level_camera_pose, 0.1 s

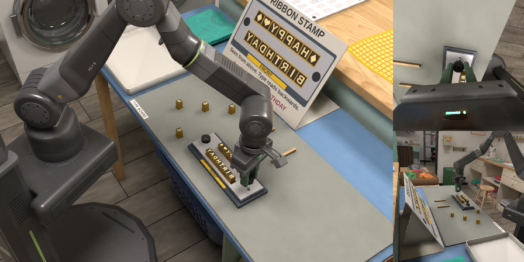R 129 994 779, -1 100 0, -69 0 -73, 27. Base. Camera 1072, -1 72 69, 100 1 0
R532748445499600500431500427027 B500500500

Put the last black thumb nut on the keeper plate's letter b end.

R533749443500600500435500424000
